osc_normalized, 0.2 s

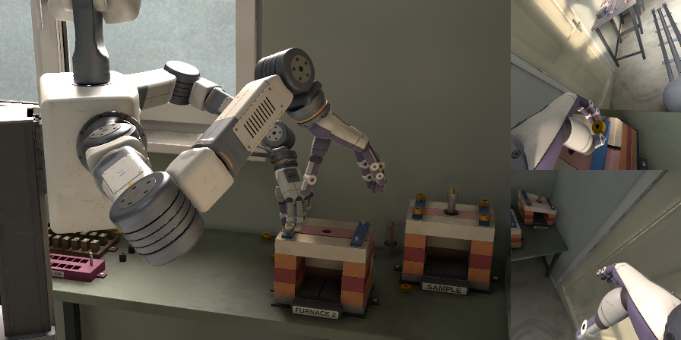R 419 -380 492, 0 0 -100, 100 0 0, 96, tips 15 -12 123, 21 106 124, 4 106 125, -13 107 122, -28 104 102. L 508 154 210, 1 1 -100, -9 100 1, 20, tips 16 -29 124, 24 -64 125, 6 -64 124, -10 -43 55, -22 -42 51. Base. Camera -41 -1502 896, 26 92 -30, 96 -27 0

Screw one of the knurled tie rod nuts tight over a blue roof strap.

[0.000, 0.000, 0.000, 0.000, 0.000, 0.000, -1.00, 0.000, 0.000, 0.000, 0.000, 0.000, 0.000, 0.000, 0.000, 0.000, 0.000, 0.000, 0.000, 0.000, 0.000, 0.000, 0.001, 0.002, -0.006, 0.006, 0.010, -0.597, 0.90, 0.000, 0.000, 0.000, 0.000, 0.000, 0.000, 0.000, 0.000, 0.000, 0.000, 0.000, 0.000, 0.000, 0.000, 0.000, 0.000, 0.000, 0.000]
